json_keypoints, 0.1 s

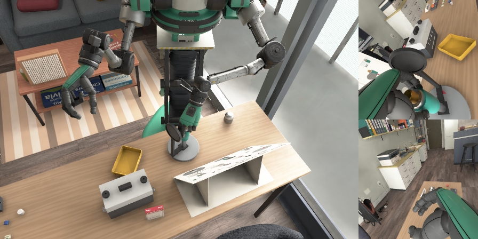R 622 -347 496, 69 30 -66, 41 -91 1, 27, tips 15 26 125, 24 67 126, 7 68 126, -10 40 66, -21 39 59. L 461 -23 162, 0 1 -100, -87 49 1, 40, tips 15 -19 124, 23 -73 125, 6 -74 125, -10 -40 59, -21 -40 53. Base. Camera 1107 -125 1109, -59 7 -80, 5 100 4
{"right": {"points": [539.3, -383.4, 574.3, 612.7, -325.6, 495.4, 631.9, -368.6, 495.8], "thumb": [14.7, 25.6, 124.5], "index": [23.5, 67.4, 125.7], "middle": [6.7, 68.0, 125.7], "ring": [-9.7, 40.1, 65.8], "little": [-21.4, 39.3, 59.4]}, "left": {"points": [461.4, -23.6, 281.9, 434.9, -8.4, 162.1, 487.2, -37.6, 161.8], "thumb": [15.1, -18.7, 123.9], "index": [23.5, -73.4, 124.9], "middle": [6.5, -73.8, 125.3], "ring": [-9.5, -40.2, 58.8], "little": [-21.2, -40.0, 53.0]}, "base": [0.0, 0.0, 0.000]}

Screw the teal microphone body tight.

{"right": {"points": [539.4, -384.0, 574.2, 612.7, -326.0, 495.4, 632.1, -369.5, 495.7], "thumb": [14.6, 25.7, 124.5], "middle": [6.7, 68.7, 125.5], "ring": [-9.8, 40.0, 65.6], "little": [-21.2, 39.2, 59.2]}, "left": {"points": [461.1, -23.4, 280.6, 447.3, -5.0, 160.7, 473.0, -41.9, 160.5], "thumb": [15.3, -28.5, 122.3], "index": [22.9, -68.1, 124.3], "middle": [6.4, -68.4, 123.5], "ring": [-9.5, -40.2, 57.6], "little": [-21.1, -40.8, 51.6]}}
